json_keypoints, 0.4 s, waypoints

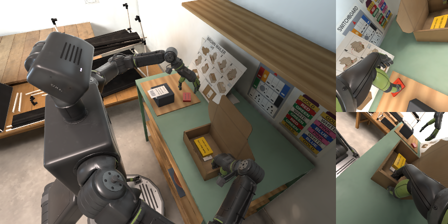R 470 -196 828, 1 -1 -100, -1 100 -1, 6, tips 16 38 123, 23 59 125, 7 58 123, -10 43 55, -22 42 51. L 550 262 918, 1 -1 -100, -76 65 -1, 71, tips 15 -4 125, 21 -90 126, 4 -90 125, -13 -91 121, -28 -92 108. Base. Camera 131 -437 1611, 26 62 -74, 92 -40 -1
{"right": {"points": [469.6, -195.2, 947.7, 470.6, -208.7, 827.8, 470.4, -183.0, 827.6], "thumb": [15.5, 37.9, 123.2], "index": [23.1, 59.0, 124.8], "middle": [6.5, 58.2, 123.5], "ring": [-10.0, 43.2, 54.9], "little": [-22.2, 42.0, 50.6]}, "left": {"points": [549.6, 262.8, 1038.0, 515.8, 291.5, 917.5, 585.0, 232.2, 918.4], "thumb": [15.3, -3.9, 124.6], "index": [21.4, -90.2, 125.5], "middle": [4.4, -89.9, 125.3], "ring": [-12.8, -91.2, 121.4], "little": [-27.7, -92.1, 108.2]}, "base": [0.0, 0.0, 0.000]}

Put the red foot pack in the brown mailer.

{"right": {"points": [469.1, -194.4, 943.3, 469.0, -205.1, 823.4, 468.9, -185.1, 823.3], "thumb": [15.6, 45.9, 121.0], "index": [23.3, 56.7, 124.3], "middle": [6.2, 55.3, 122.9], "ring": [-10.0, 43.0, 55.4], "little": [-21.5, 41.2, 51.1]}, "left": {"points": [583.2, 322.8, 1001.5, 544.2, 343.9, 880.9, 625.4, 301.2, 882.1], "thumb": [15.3, -2.9, 124.6], "index": [21.5, -90.0, 125.5], "middle": [4.4, -90.0, 125.3], "ring": [-12.8, -91.0, 121.4], "little": [-27.1, -92.8, 107.7]}, "base": [0.0, 0.1, 0.000]}
